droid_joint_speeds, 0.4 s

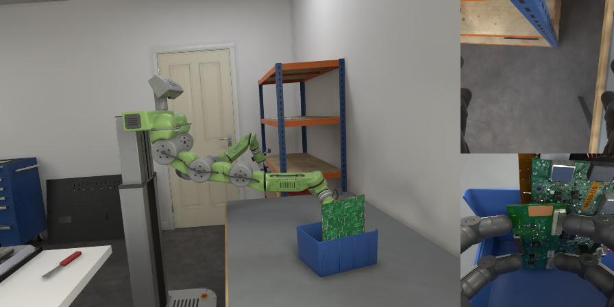R joints 8 58 11 20 102 81 -36, 753 -486 112, 24 -80 -55, -95 -30 2, 39, tips 19 -27 131, 18 28 131, -18 22 129, -18 -22 129. L joints 28 5 78 36 142 116 -157, 589 472 154, 37 20 -91, 3 -98 -20, 126, tips 18 74 147, 18 -74 147, -18 -74 147, -18 74 147. Torso joints 574. Camera 339 -1460 555, 1 99 -14, 100 -2 -7

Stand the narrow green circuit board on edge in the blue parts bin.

[0.00, 0.02, -0.03, -0.01, 0.00, -0.01, 0.02, 0.81, 0.000, 0.000, 0.000, 0.000, 0.000, 0.000, 0.000, 0.000, 0.000, 0.000, 0.000, 0.000, 0.00, 0.00, 0.00, 0.00, 0.00, 0.00, 0.00, 0.00, 0.000, 0.000, 0.000, 0.000, 0.000, 0.000, 0.000, 0.000, 0.000, 0.000, 0.000, 0.000, 0.000]
